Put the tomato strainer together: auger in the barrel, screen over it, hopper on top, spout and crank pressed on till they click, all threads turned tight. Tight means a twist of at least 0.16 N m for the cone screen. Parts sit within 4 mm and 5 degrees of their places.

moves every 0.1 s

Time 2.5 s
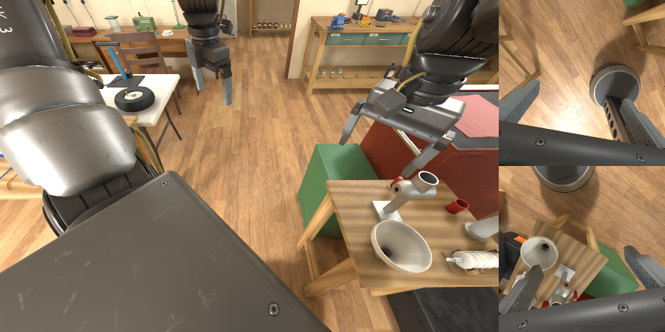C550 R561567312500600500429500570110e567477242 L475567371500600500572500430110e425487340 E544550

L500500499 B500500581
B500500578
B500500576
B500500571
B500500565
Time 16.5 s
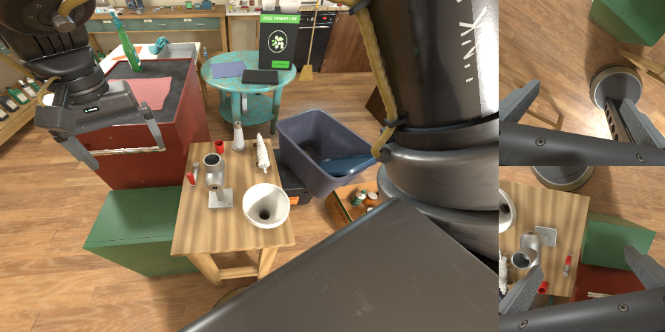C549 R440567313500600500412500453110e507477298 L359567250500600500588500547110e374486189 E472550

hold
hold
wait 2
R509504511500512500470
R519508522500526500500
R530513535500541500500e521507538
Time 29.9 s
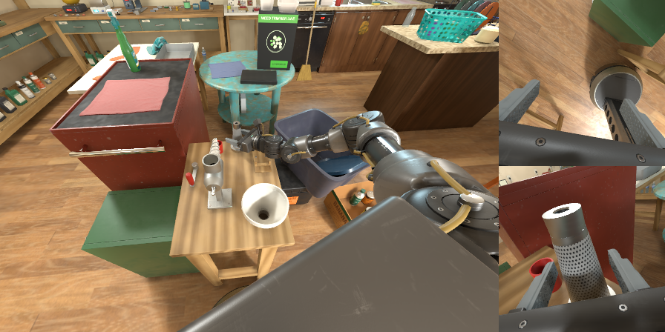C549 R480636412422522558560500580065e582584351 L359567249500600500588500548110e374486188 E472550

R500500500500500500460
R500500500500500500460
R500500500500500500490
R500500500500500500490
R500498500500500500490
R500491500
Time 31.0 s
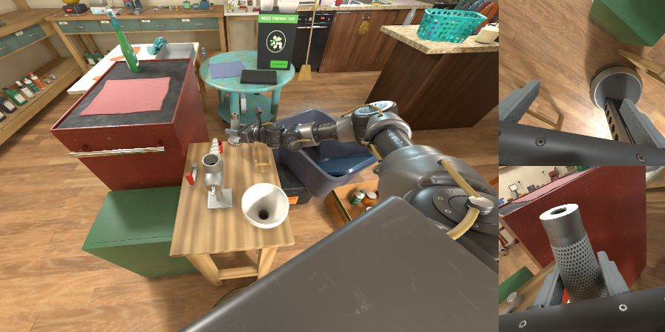C549 R478625411416525548553517583042e585577352 L359567249500600500588500548110e374486188 E472550

R483486490467484512500
R482490488465483512500
R481489488464483513500
R482488488464483514500
R482488488464483514500
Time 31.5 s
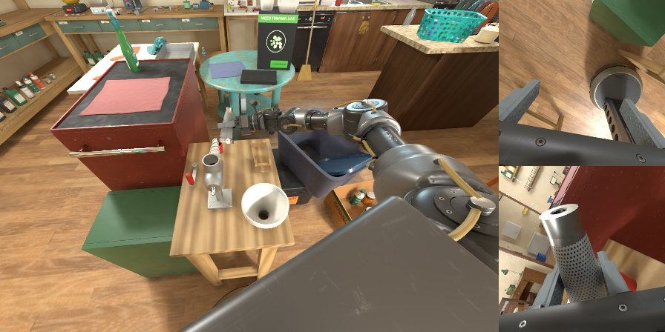C549 R469619405403521507521572566042e579576355 L359567249500600500588500548110e374486188 E472550

R483487489464482514500
R483486489464483513500
R484485489464483513500
R483485489465483514500
R485486491467484513500
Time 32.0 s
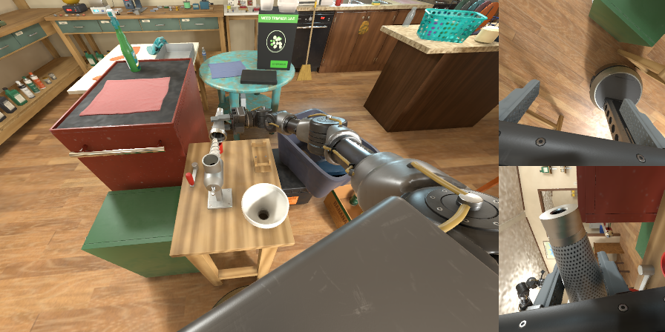C550 R461612400404492473488598513042e556588354 L359567249500600500588500548110e374486188 E472550

R490491493478489509500
R495495496490495504500
hold
hold
R501499500
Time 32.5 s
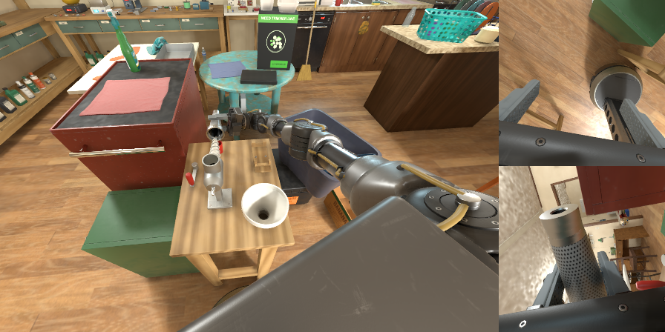C549 R459610399407483468483598498042e542591352 L358567249500600500588500548110e373486188 E472550

hold
hold
R500500493
R502500484
R504501471499501500500
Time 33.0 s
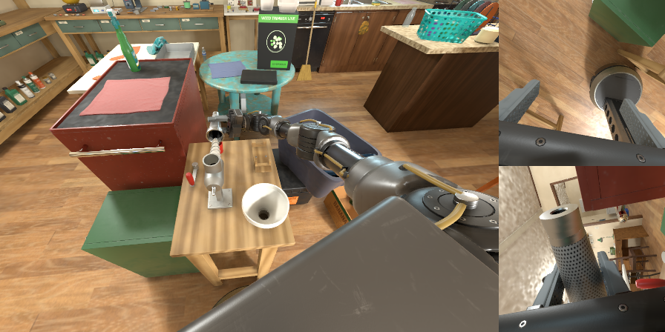C550 R460611395407483468483598498042e549592352 L359567249500600500588500548110e374486188 E472550

R505500463
R505500456
R505499454
R505499454
R505499457
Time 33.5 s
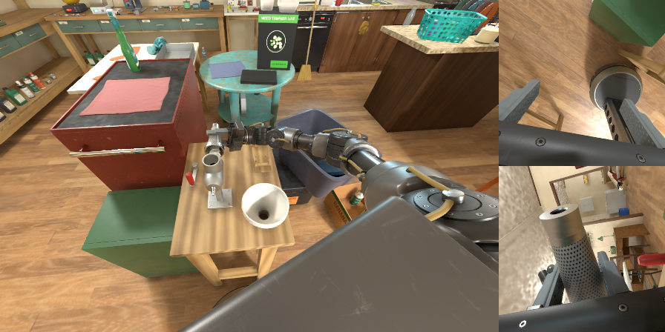C549 R461611376406483470483598497042e572597348 L359567249500600500588500548110e374486188 E472550

R504500465e523501494
R503500475
R501500485
hold
R500499499
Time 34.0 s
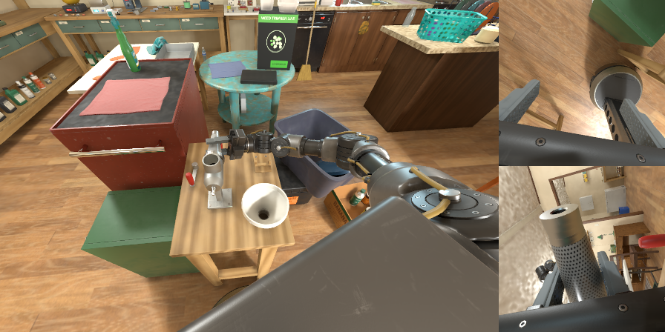C549 R462611365406483469483598497042e579597346 L359567249500600500588500548110e374486188 E472550

hold
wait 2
R501499499
R501499497
R502499496
R501500494
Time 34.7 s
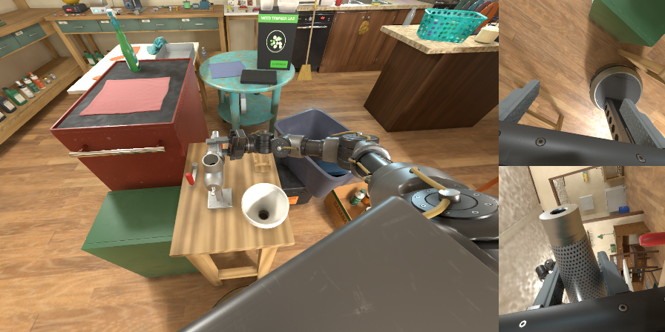C549 R463610364406483469483598497042e579597346 L359567249500600500588500548110e374486188 E472550

R501500493
R501500492
R501500493
R501500495
hold
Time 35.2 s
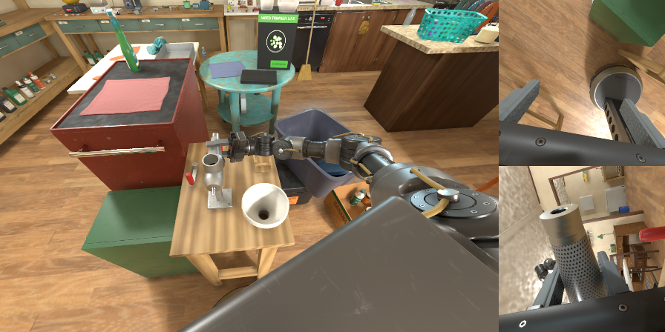C550 R463611362406483469483598497042e581597345 L359567249500600500588500548110e374486188 E472550

hold
hold
R500502498501499488500
R499505498503499476500
R500509498504499462500
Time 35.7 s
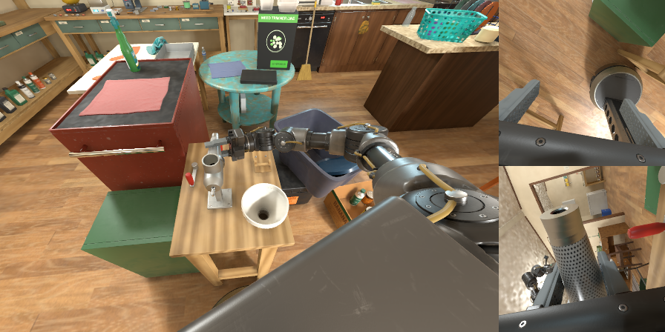C550 R463612361405502469503600500042e582591348 L358567249500600500588500548110e373486188 E472550

R502511498504499454500
R504512498504499449500
R506512498505500448500
R508510499505500449500
R510509499505500449500
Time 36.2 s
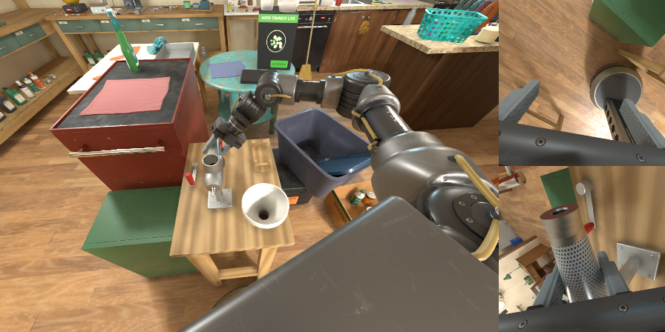C550 R466618362440575472576564507042e570559359 L359567249500600500588500548110e374486188 E472550

R511508499505500448500e405437503
R512506499505500449500e394440489
R512504499505500451500e387445473
R513502500505500455500e385462458
R509499500505500466500e409481458
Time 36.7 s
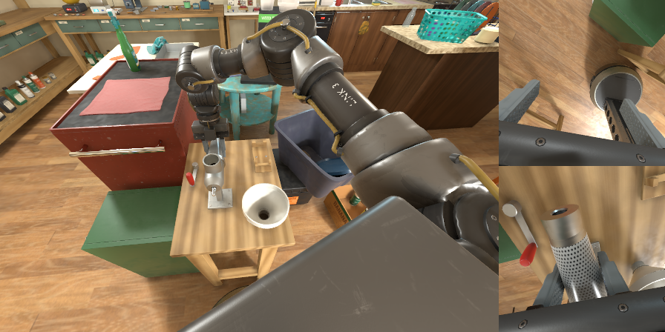C550 R472619362513597478599489509042e521532352 L359567249500600500588500548110e374486188 E472550

Re449495473
R502499499501500495500
R501499499
hold
hold
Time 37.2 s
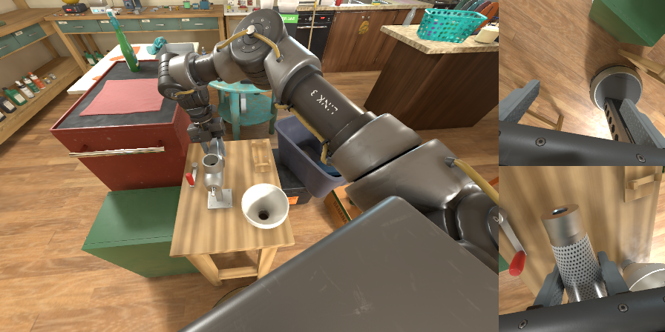C550 R472619362522596480597479509042e507531345 L359567249500600500588500548110e374486188 E472550

R501499499500500500519
hold
hold
hold
R499501500500500502500
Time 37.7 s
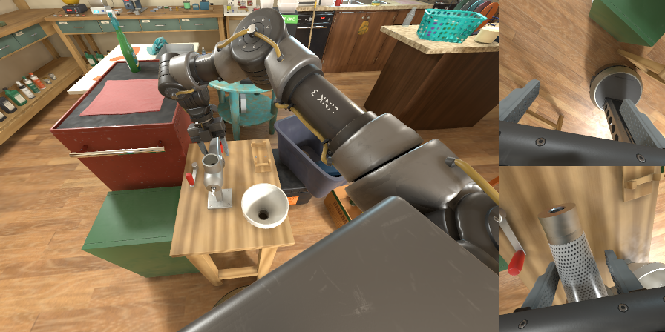C549 R472619362522596480597479509061e507531345 L359567249500600500588500548110e374487188 E472550

R497502499500500511500e534494516
R495502498500500524500
R492500498500500538500
R489498498500500548500
R488495497500502552500
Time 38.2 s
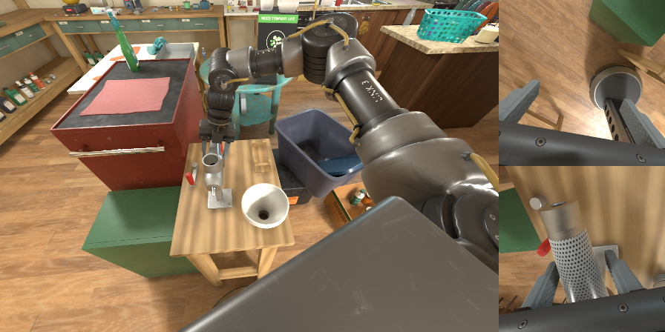C549 R469620361480596481597523510061e540534358 L359567249500600500588500548110e374486188 E472550

R487493496500503553500e611556508
R488491496499504554500e597563495
R490489497499505554500e580571485
R493486498498505554500e562575478
R496486499497506554500e541577475
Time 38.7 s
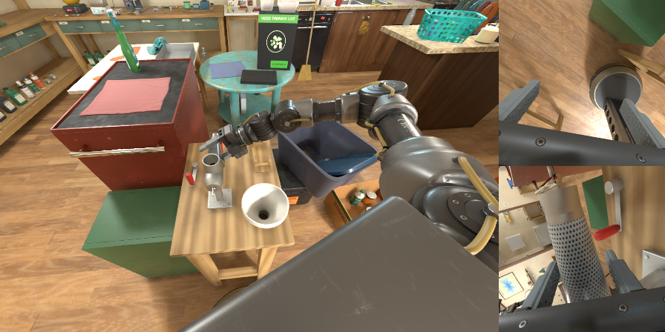C549 R463615359409537484537593503061e583564356 L358567249500600500588500548110e373486188 E472550

R498486500496506553500e519579473
R501488500496507549500e501578473
R502493500498505534500
R502497500
hold
